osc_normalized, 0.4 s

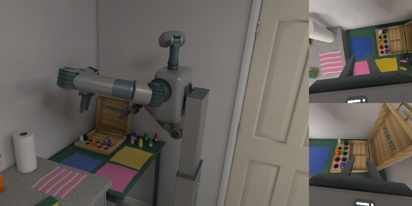R 514 -277 249, 72 -7 -70, -15 -99 -5, 46. L 591 124 431, 26 0 -97, -1 -100 0, 42. Base. Camera -364 1467 1073, 31 -89 -34, -93 -35 6

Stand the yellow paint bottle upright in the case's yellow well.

[-0.411, -0.060, -0.333, -0.009, 0.261, 0.005, 0.28, 0.000, 0.000, 0.000, 0.000, 0.000, 0.000, 0.34, 0.000, 0.000, 0.000]
